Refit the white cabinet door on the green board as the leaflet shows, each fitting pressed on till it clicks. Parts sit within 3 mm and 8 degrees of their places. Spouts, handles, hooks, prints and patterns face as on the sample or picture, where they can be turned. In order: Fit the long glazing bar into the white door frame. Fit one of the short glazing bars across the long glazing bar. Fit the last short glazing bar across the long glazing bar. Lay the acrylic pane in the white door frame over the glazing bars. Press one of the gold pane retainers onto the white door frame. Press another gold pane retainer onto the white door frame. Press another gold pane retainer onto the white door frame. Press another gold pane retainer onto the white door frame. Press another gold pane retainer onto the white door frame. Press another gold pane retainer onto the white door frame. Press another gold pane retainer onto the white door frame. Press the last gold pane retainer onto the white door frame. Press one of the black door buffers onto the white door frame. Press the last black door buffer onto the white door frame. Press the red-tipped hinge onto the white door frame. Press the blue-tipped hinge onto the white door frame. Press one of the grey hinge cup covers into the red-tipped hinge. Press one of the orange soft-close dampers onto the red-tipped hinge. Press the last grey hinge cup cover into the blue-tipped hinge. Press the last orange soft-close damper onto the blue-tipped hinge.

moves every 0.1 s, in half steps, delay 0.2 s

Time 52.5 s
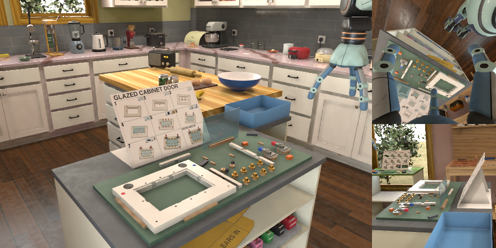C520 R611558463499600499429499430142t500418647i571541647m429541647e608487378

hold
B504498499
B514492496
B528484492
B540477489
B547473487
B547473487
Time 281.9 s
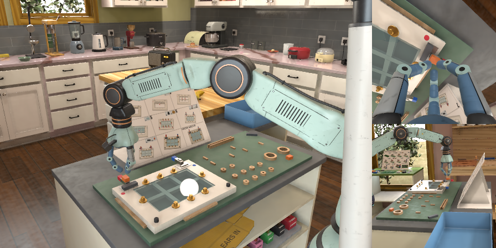C520 R451620471500600500434500575013t500486646i513508646m488507646e531538441

R500484500
R500486500
R500492500
hold
hold
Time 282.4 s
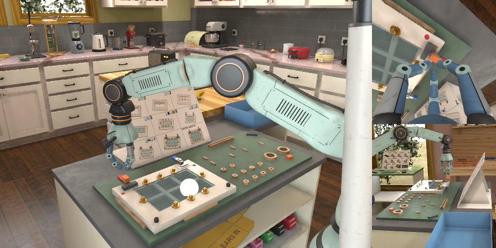C520 R451617471500600500434500575013t500486646i513508646m488507646e531537441

hold
B500497500
B500491499
B500484499
B500478499
B500473499
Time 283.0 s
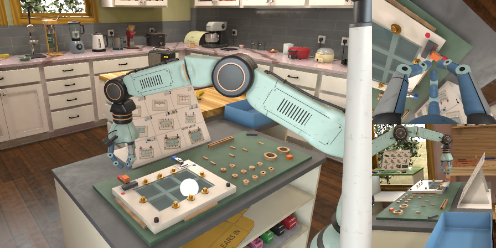C520 R454617473500600500435500576013t500486646i513508646m488507646e534537444

B500469498
B500466498
B500465498
B500466498
B500467498
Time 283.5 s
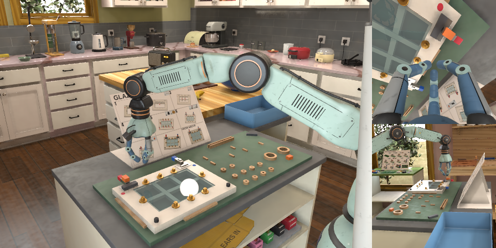C520 R467617486500600500435500576013t500486646i513508646m488507646e547537455

B501469499
B501474499
B500479499
B500484499
B500490499
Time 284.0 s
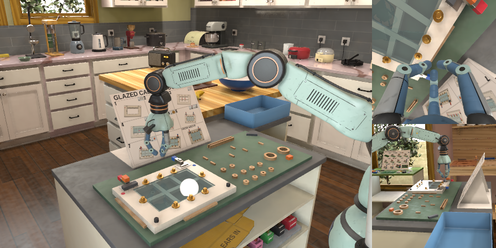C520 R479617497500600500435500576013t500486646i513508646m488507646e558537466

hold
hold
hold
hold
hold
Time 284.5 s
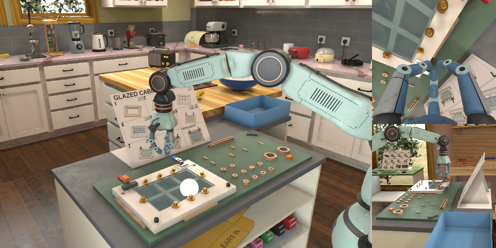C520 R481617498500600500436500576013t500486646i513508646m488507646e560537467

hold
hold
R514500513500502500500t500497500i502501500m497502500
R529500530500506500500t500486500i511506500m488507500
R548500549500512500500t500487500i511506500
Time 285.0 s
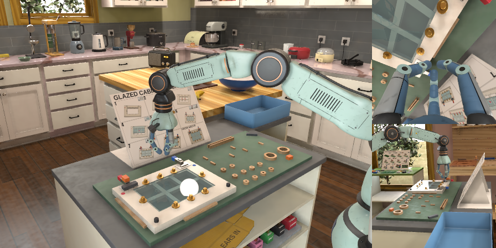C520 R482617499500600500436500577014t500485646i513508646m487507646e561536468

R565500563500516500500
R575500573500518500500
R579500578500518500500
R579500578500518500500
R578500576500518500500
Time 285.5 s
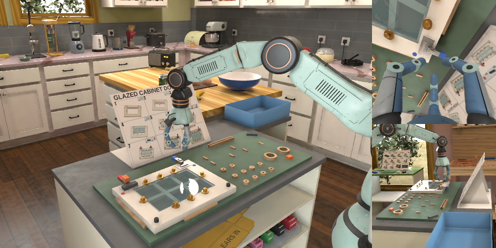C520 R500617516499600500448500585039t500472646i524514646m476514647e571527475

R578500576499518498500
R579500578499518498500
R578502576500518500500
R578500576500518500500
R578500576500518500500
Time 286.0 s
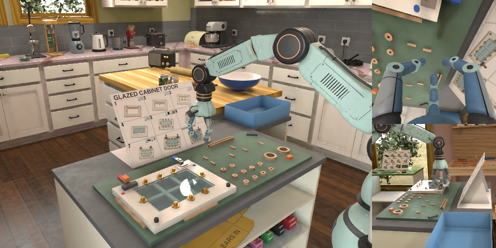C520 R521617537499600499463500593040t500472646i524514646m476514647e582523484

R579502578502518499500
R578502576501516498500
R578502576499518498500
R578502576500518500500
R579500578500518500500
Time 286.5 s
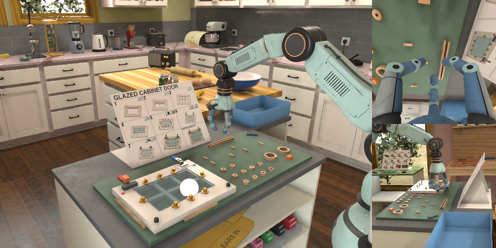C520 R542617558499600499479501598040t500472646i524514646m476514647e591524494

R578500576500518500500
R578502576502518499500
R578512574502518499500
R575526573500518500500
R570542566499518498500
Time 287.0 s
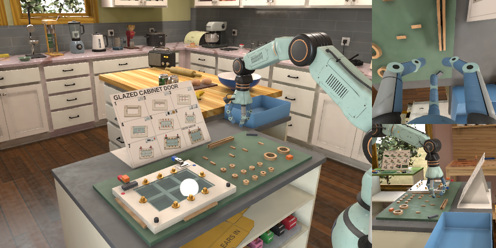C520 R563618578499600499496501600040t500472646i524514646m476514647e600530504

R559552559501516498500
R542544542502512499500
R526530526500508500500
R513514511
R503506503502502499500
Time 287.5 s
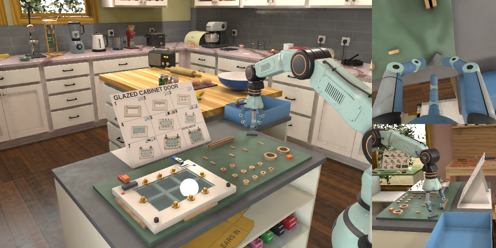C520 R577629592499600499509501600040t500472646i524514646m476514647e605543514

hold
hold
R498512501
R499524502499498502500
R499530502
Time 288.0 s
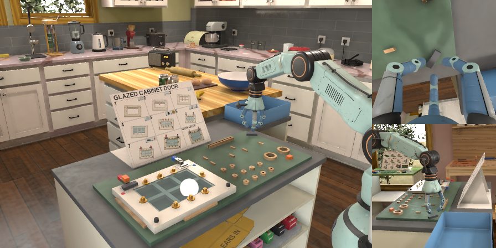C520 R578631593499600500510500600040t500472646i524514646m476514647e605544514

R500530500t500505500i495497500m505497500
R500520500t500511500i490494500m510494500
R500508500t500511500i490494500m510494500
R500502500t500501499i498499499m502499499
Rt500500499i499499499m501499499
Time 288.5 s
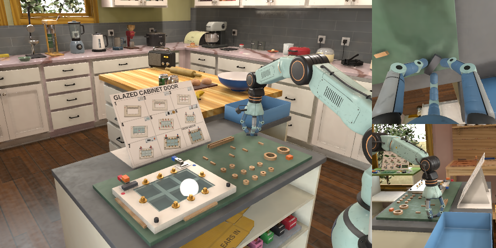C520 R578636593498600499509501600023t500480647i517510647m483510647e605547516

hold
Rt500503500i498499500m502499500
hold
hold
hold
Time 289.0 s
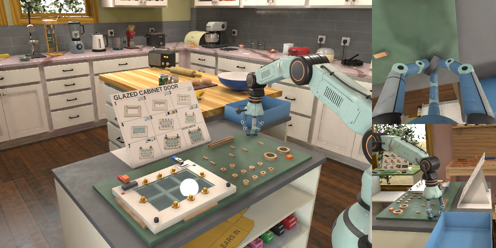C520 R578636593498600499509501600022t500480646i516510646m484510646e605547516

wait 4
R500486500
R500468500
R498450499500496500500
R491442490500492500500
R470446467500488500500
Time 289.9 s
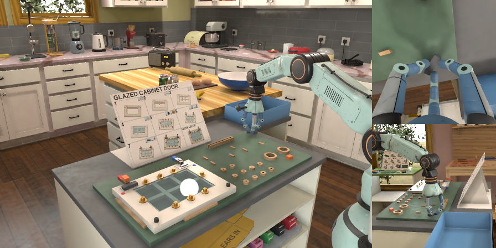C520 R577630593498600499508501600022t500480647i515510646m484510647e606544514

R447456442500484500500
R432474425500480500500
R426492418500480500500
R426500418499480498500
R426500416499480498500
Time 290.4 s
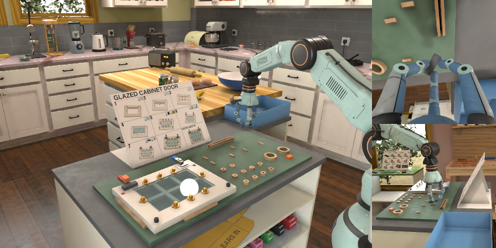C520 R564621577498600500492500600022t500480647i515510646m484510647e600530504

R426500418500482500500
R426500418499482502500
R428500418498480501500
R428500418500480500500
R426500418500480500500
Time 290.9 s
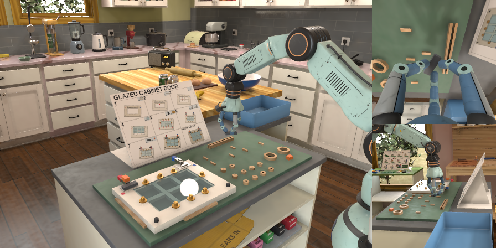C520 R544621555499600499474500597022t500481647i515510646m484510647e592523492

R426500418498482501500
R426500418498482501500
R426500416500480500500
R426500418500480500500
R426500416498482501500
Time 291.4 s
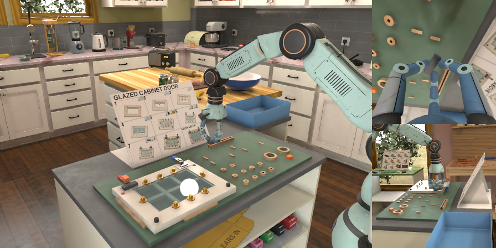C520 R524621533499600500457500590022t500480647i515510646m484510647e583520482

R426500416498482501500
R428502418501480502500
R432514423501480502500
R441524433498482501500
R458530453498486501500
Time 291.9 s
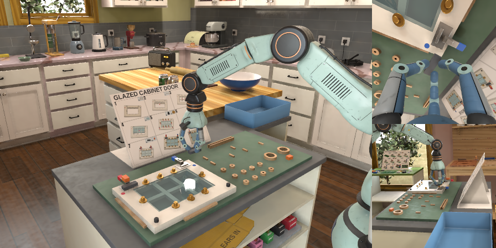C520 R504622511499600500442500581022t500481647i515510646m484510647e573523473

R477530475500492500500
R491518490501496502500
R497506497
hold
hold
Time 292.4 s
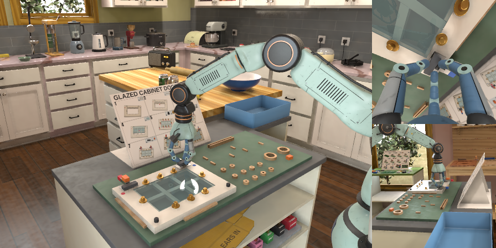C520 R498628504499600499436500577022t500481647i515510646m484510647e569527471

R501504502496500499500
R503506503493500498500
R503508503
R501508502
R500508500
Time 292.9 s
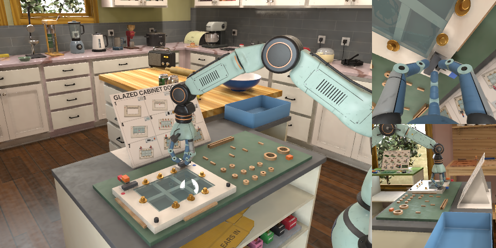C520 R498629504500600496436503577022t500481647i515510646m484510647e568529472

R500508500
hold
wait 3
Rt500498500i503500500m498500500
Rt500495500i505502500m495502500
Rt500494500i506502500m494502500
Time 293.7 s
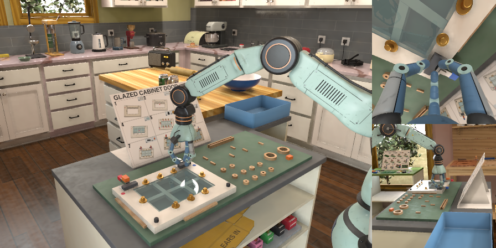C520 R498630504500600496436503577022t500481646i515510646m484510646e568529472

R500500500i506502500
Ri503501500m497501500
hold
hold
hold
hold
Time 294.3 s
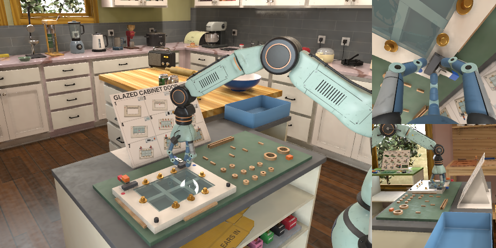C520 R498630504500600496436503577034t500475646i522512646m478512646e568529472

R500490500
R500480500t500505500i496498500m504498500
R500482500502502501500
R499488498506502500500i496498500m504498500
Rt500505500i496498500m504498500
R499498498i496498500m504498500
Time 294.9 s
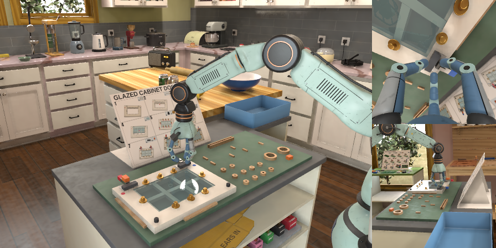C520 R498627504500600498436501577026t500479646i518510646m481511647e569527471

Rt500505500i496498500m504498500
R501500498t500505500i496498500m504497500
Rt500505500i496498500m504497500
R501502498t500505500i496498500m504497500
Rt500505500i496497500m505498500
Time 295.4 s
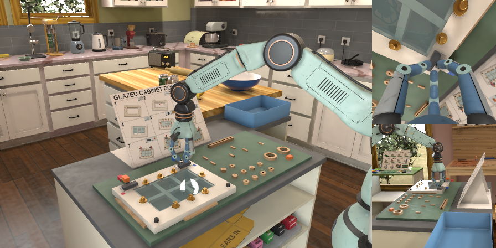C520 R499627504500600499436501577013t500487646i513508647m487507647e569527471

R502504499t500505500i496497500m505498500
R502504499t500505500i496497500m505497500
R500506500t500505500i495497500m505497500
R499514498i495497500m505497500
R500522500t500503498i496498497m505497497
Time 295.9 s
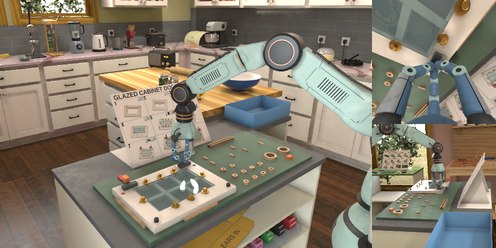C520 R499628503500600499436501577001t500493647i508504647m493505648e569527471

R500526500t500506497i493496496m507496496
R501532498t500508496i491495495m509495495
R499532498t500511495i487492493m513492493
R500530500t500513494i485491491m515490491
R500518500t500508496i490494494m510493494
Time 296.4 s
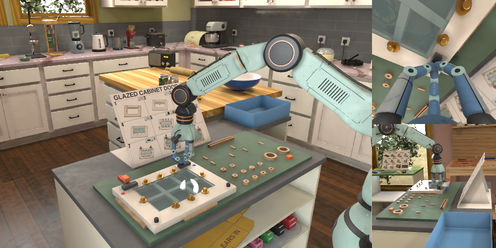C520 R499629503499600500437500577000t500494647i506504647m494504647e569527471

R498502501t500498499i499499498m500499498
R498482501t500491500i506503500m494503500
R500466500m493503500
R502470499
R500488500
Rt500499500
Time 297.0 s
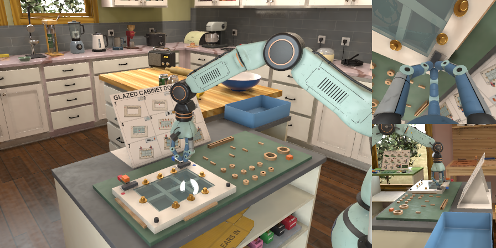C520 R499624503500600499436501577009t500487647i511506646m489506646e570525470

hold
R504500499500498500500t500494500i505503500m495503500
R518498504500492500500t500490500i509506500m491505500
R534496510500486500500t500491500i509505500
R559492517500478500500
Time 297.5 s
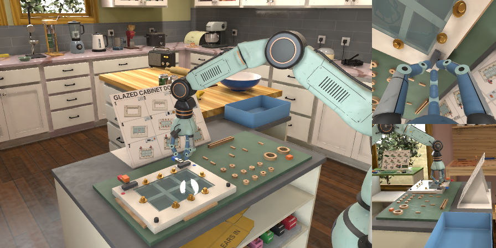C520 R500624503500600499435501576018t500483647i514508647m485508647e571524470

R580490522500470500500
R592492525500464500500
R594494527500462500500
R594498525502464499500
R594500525502464499500
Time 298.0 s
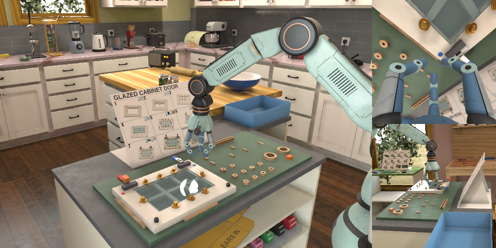C520 R518622508499600499418500557034t500475647i522512647m478512647e583513471

R594500525499464498500
R592498525499464498500
R592500525501464498500
R592500525501464498500
R594500527499464498500
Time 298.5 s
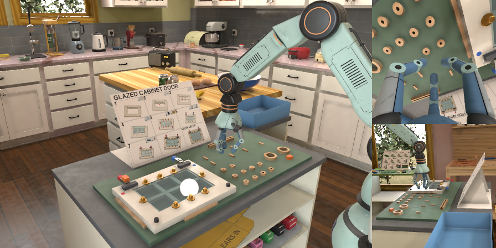C520 R544622515499600499404499527034t500475647i522512647m478512647e597504472

R594500527499462498500
R594500525502462499500
R594498525502464499500
R594498525499464498500
R592502525499464498500
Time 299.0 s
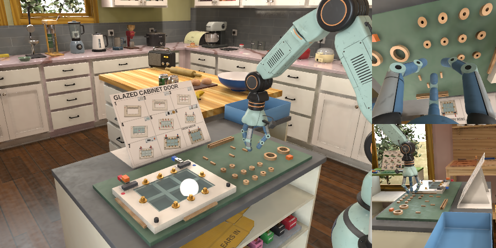C520 R569622522498600500400498492034t500475647i522512647m478512647e608499472

R592510525501464498500
R589518524501464498500
R582530521501464498500
R574538520499466498500
R558532516500474500500
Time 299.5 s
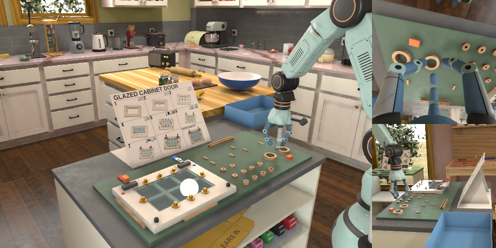C520 R594624528499600499408499460034t500475647i522512647m478512647e616498475

R538522511502482499500
R518510504
hold
R500500500
hold
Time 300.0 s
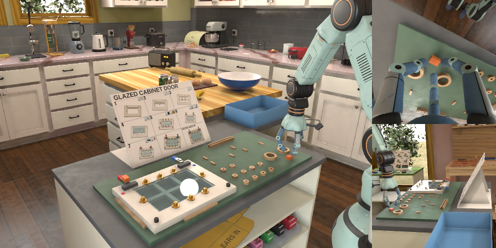C520 R605630531499600500417499444034t500475647i522512647m478512647e618500479

R500502500
R502512499
R504522501498498501500
R502528501
R501526502t500506500i495497500m505497500
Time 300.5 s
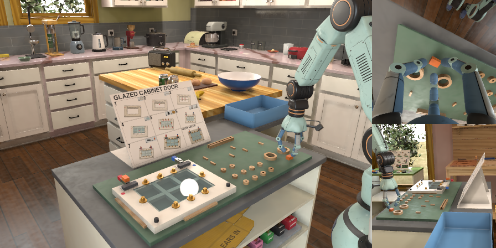C520 R605633531499600499417499444034t500475647i522512647m478512647e618501481

R499518498t500504499i498499499m502499499
R499510498t500505498i494496497m507496497
R500504500t500505500i496498500m504498500
Rt500503501i493496501m506497501
Rt500502501i498499501m502499501
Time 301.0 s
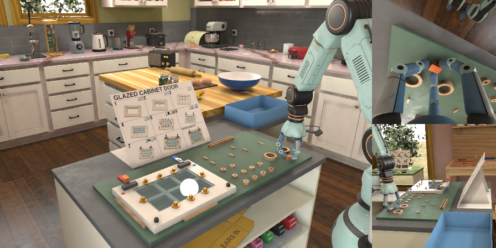C520 R605637531499600499417498444022t500481645i517509645m484509645e617503484

Rt500504500i501501500m499501500
Rt500502499i497499498m503498498
Rt500505497i492496496m508496496
Rt500503498
Rt500504498i493496497m507497497
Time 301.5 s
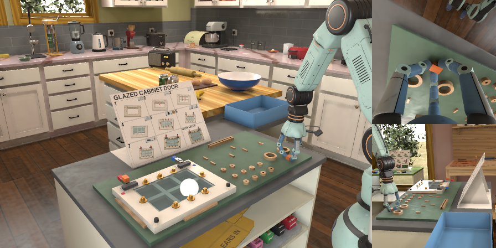C520 R605637531499600499417498444017t500485646i515508646m485508646e617503484

Rt500503499
Ri494497498
hold
hold
R500484500
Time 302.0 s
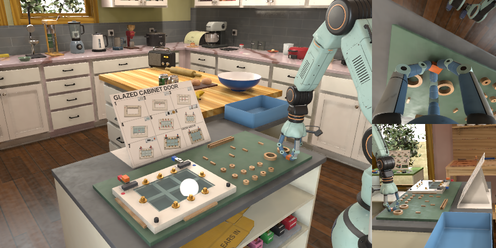C520 R605637531499600499417498444016t500485646i515508646m486508646e617503484

R500468500500502500500
R498452501500506500500
R489448497500514500500
R456456491500524500500
R425468483500532500500
